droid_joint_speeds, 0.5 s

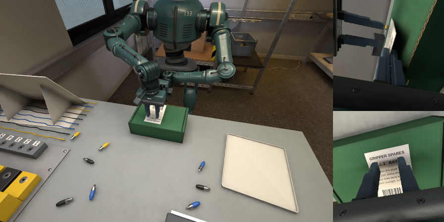R joints 86 8 -92 56 88 -85 53, 575 -42 109, 0 1 -100, -9 -100 -1, 30. L joints 57 13 -102 103 -27 -90 11, 489 -31 93, 98 -9 -16, -16 0 -99, 0. Torso joints 447. Base. Camera 1051 89 581, -73 -11 -68, -15 99 0

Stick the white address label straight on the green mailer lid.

[-0.08, -0.02, -0.02, -0.05, -0.05, 0.07, -0.02, 0.73, 0.00, 0.00, 0.00, -0.01, 0.00, 0.00, 0.00, 1.00, 0.000, 0.000, 0.000, 0.000]
